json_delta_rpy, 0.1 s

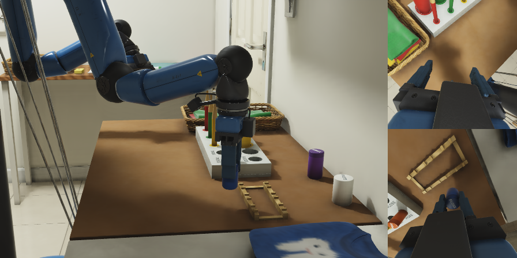R 244 -640 85, 0 0 -100, -80 -60 0, 33. L 377 -58 141, 8 -57 -82, -99 -15 0, 94. Base. Camera -384 -1379 447, 56 78 -27, 81 -58 0

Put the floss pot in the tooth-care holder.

{"right": {"position": {"x": 12.3, "y": 4.3, "z": 1.6}, "rotation": {"roll": -0.1, "pitch": 0.0, "yaw": 1.2}, "grip": 0.26}}
